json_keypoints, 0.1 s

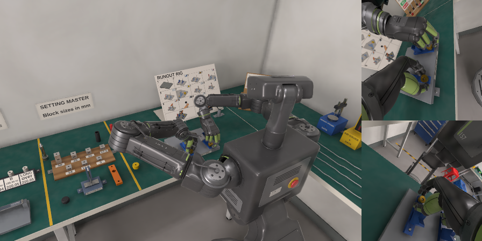R 411 -70 48, -1 0 -100, -100 -2 1, 29, tips 21 26 124, 24 69 125, 7 70 126, -10 40 66, -21 40 59. L 409 59 48, -1 1 -100, -55 83 1, 29, tips 15 -25 124, 24 -69 126, 7 -69 125, -10 -40 66, -22 -39 59. Base. Camera -387 585 882, 71 -41 -57, -49 -87 2
{"right": {"points": [412.0, -70.6, 168.4, 435.6, -69.7, 48.3, 386.8, -70.8, 48.6], "thumb": [20.7, 25.8, 124.5], "index": [23.6, 69.3, 125.1], "middle": [6.9, 69.8, 126.0], "ring": [-9.8, 39.9, 65.8], "little": [-21.5, 39.6, 59.1]}, "left": {"points": [410.0, 58.8, 167.6, 395.6, 80.0, 47.8, 422.9, 38.8, 47.4], "thumb": [15.4, -24.5, 124.5], "index": [23.8, -69.0, 125.5], "middle": [6.6, -68.9, 125.4], "ring": [-9.7, -39.9, 65.9], "little": [-21.6, -39.4, 59.2]}, "base": [0.0, 0.0, 0.000]}

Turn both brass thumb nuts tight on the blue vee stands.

{"right": {"points": [412.4, -62.2, 167.5, 438.7, -61.2, 47.3, 384.4, -63.3, 47.7], "thumb": [-1.3, 19.8, 121.9], "index": [23.6, 69.4, 125.1], "middle": [5.9, 69.0, 124.9], "little": [-21.2, 39.5, 58.4]}, "left": {"points": [410.2, 59.6, 167.8, 395.8, 80.6, 47.9, 423.0, 39.5, 47.6], "thumb": [15.7, -25.3, 124.8], "index": [23.8, -69.1, 125.5], "middle": [6.6, -69.1, 125.5], "ring": [-9.7, -39.8, 66.2], "little": [-20.9, -38.8, 59.4]}, "base": [-0.1, 0.0, -0.001]}
